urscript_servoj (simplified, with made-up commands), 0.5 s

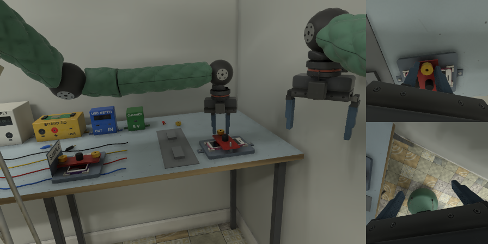R joints 32 39 -42 109 51 -104 45, 700 -239 921, 0 0 -100, 0 -100 0, 110. L joints 44 24 -57 83 48 -92 77, 813 100 809, 0 0 -100, 53 -85 0, 35. Torso joints 835. Base. Camera 113 -374 1131, 69 65 -32, 67 -74 -6
right: servoj([0.5666, 0.6864, -0.7286, 1.8941, 0.8909, -1.8183, 0.7920])
right: rq_move(0)
left: servoj([0.7600, 0.4245, -1.0014, 1.4444, 0.8321, -1.6001, 1.3498])
left: rq_move(173)
set_torso([0.835])
set_base([0.000, 0.000, 0.0000])

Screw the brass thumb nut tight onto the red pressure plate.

left: servoj([0.6633, 0.3578, -0.8300, 1.4456, 0.6953, -1.6792, 2.1458])
set_base([0.000, 0.000, -0.0001])
